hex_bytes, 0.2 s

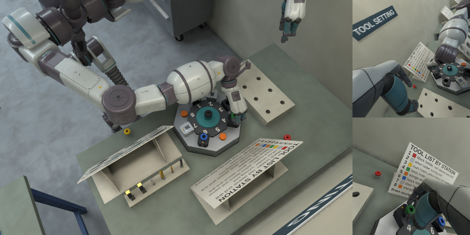R 198 1018 535, 0 100 0, 27 1 -96, 23, tips 22 36 153, 34 80 154, 9 79 154. L 367 732 738, 0 100 -1, 8 1 100, 25, tips 21 -26 153, 22 -90 155, 9 -54 92. Base. Camera 1164, -6 89 46, 100 7 0

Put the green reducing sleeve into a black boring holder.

7FD7FD853800800800EE9800800800800800800800800800800800800800800800C97800800800800800800800800800800800800
